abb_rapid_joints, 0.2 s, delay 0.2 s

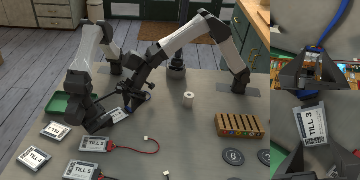R joints 3 42 77 74 80 38, 413 -225 13, -22 16 -96, 59 81 0, 69. L joints 64 36 87 21 108 23, 321 -153 14, 51 -37 -78, 58 81 0, 45. Camera 1034 53 687, -76 -20 -62, -25 97 0
T_ROB_R: MoveAbsJ [3.1,41.8,76.7,73.7,80.2,38.3], vmax, fine, tool0;
T_ROB_R: g_MoveTo 69.0;
T_ROB_L: MoveAbsJ [63.9,36.4,86.8,21.3,107.5,22.5], vmax, fine, tool0;
T_ROB_L: g_MoveTo 44.8;

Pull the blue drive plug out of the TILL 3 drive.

T_ROB_R: MoveAbsJ [3.0,41.4,76.9,72.9,80.7,38.4], vmax, fine, tool0;
T_ROB_R: g_MoveTo 59.0;
T_ROB_L: MoveAbsJ [63.9,36.1,86.8,22.4,107.4,22.9], vmax, fine, tool0;
T_ROB_L: g_MoveTo 34.8;
